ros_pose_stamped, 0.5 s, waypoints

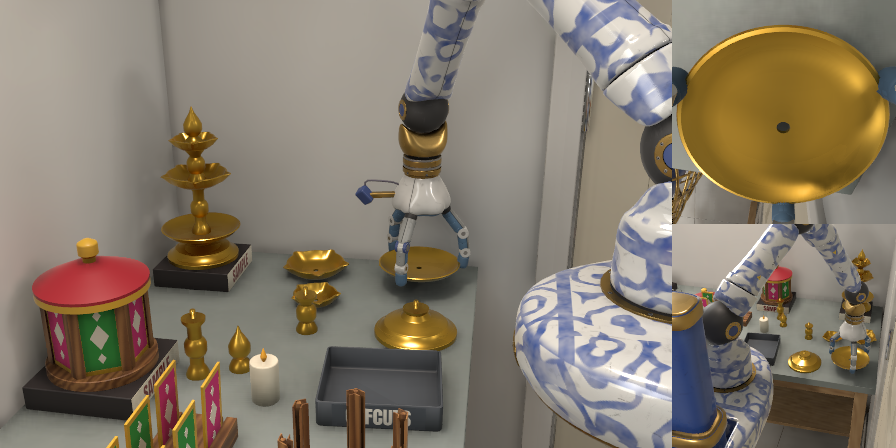R 387 -306 47, 0 -1 -100, -26 -97 0, 122, tips 0 -70 147, 60 34 147, -60 34 147. Base. Camera 237 842 555, 23 -91 -36, -97 -24 -2
pose: {position: {x: 0.3872, y: -0.3064, z: 0.0469}, orientation: {x: 0.991, y: -0.132, z: 0.002, w: 0.003}}
gripper: {position: 0.1221}
thumb: {thumb_x: 0.0000, thumb_y: -0.0699, thumb_z: 0.1471}
index: {index_x: 0.0598, index_y: 0.0337, index_z: 0.1471}
middle: {middle_x: -0.0597, middle_y: 0.0338, middle_z: 0.1472}
base: {forward: 0.0000, left: 0.0000, turn_left: 0.000}

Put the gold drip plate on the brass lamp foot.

pose: {position: {x: 0.5060, y: -0.2181, z: 0.1159}, orientation: {x: 0.950, y: -0.227, z: 0.189, w: -0.099}}
gripper: {position: 0.1074}
thumb: {thumb_x: 0.0000, thumb_y: -0.0634, thumb_z: 0.1486}
index: {index_x: 0.0483, index_y: 0.0279, index_z: 0.1488}
middle: {middle_x: -0.0484, middle_y: 0.0279, middle_z: 0.1492}
base: {forward: 0.0002, left: 0.0001, turn_left: 0.000}
